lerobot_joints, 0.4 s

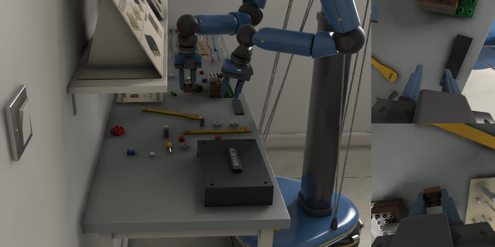R joints -37 12 87 0 -99 -57, 422 45 846, 0 0 -100, 100 8 0, 30. L joints -25 -31 124 0 -79 -64, 280 126 839, 23 -10 -97, -97 -3 -23, 38. Torso joints 741. Base. Camera 531 1786 1505, -5 -91 -42, -100 6 -1
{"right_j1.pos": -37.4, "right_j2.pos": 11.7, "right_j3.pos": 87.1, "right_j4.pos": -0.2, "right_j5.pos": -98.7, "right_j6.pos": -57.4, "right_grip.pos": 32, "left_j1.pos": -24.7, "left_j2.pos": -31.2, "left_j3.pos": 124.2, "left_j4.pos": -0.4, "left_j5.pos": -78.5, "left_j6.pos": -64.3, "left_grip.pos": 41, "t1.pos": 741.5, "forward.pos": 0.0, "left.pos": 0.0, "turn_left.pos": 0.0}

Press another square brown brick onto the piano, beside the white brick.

{"right_j1.pos": -40.9, "right_j2.pos": -1.2, "right_j3.pos": 109.7, "right_j4.pos": -0.3, "right_j5.pos": -108.9, "right_j6.pos": -50.8, "right_grip.pos": 22, "left_j1.pos": -24.7, "left_j2.pos": -31.2, "left_j3.pos": 124.2, "left_j4.pos": -0.4, "left_j5.pos": -78.5, "left_j6.pos": -64.3, "left_grip.pos": 41, "t1.pos": 741.5, "forward.pos": -0.1, "left.pos": 0.0, "turn_left.pos": 0.0}
